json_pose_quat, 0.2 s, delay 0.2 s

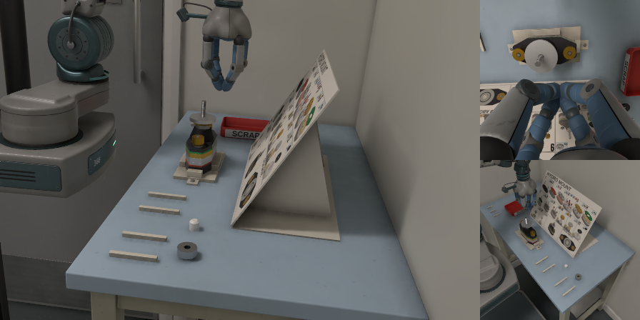R 401 160 192, 0 0 -100, 78 63 0, 0, tips 0 -9 158, 10 0 158, 0 9 159, -10 0 158. Base. Camera 476 -888 430, -2 93 -37, 100 5 7
{"arm": {"position": [0.401, 0.160, 0.192], "rotation": [0.000, 0.429, 0.903, -0.002], "gripper": 0.000, "thumb": [0.000, -0.009, 0.158], "index": [0.010, 0.000, 0.158], "middle": [0.000, 0.009, 0.159], "ring": [-0.010, 0.000, 0.158]}, "base": [0.000, 0.000, 0.000]}

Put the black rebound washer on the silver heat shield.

{"arm": {"position": [0.470, 0.231, 0.207], "rotation": [0.001, 0.435, 0.900, 0.000], "gripper": 0.029, "thumb": [0.000, -0.024, 0.157], "index": [0.023, 0.000, 0.157], "middle": [0.000, 0.024, 0.158], "ring": [-0.023, 0.000, 0.157]}}
